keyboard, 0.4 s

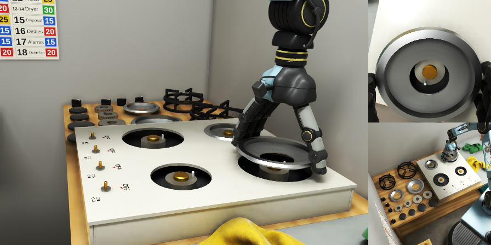R 210 266 700, -1 100 2, -62 -2 79, 152, tips 0 -97 173, 30 90 178, 0 95 176, -30 91 178. Camera 365, 1 30 95, 100 -4 0

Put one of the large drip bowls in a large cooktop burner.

> a2 f16 s1 thumb 0 -10 -5 index 0 4 -2 middle 0 8 -3 ring 0 5 -2
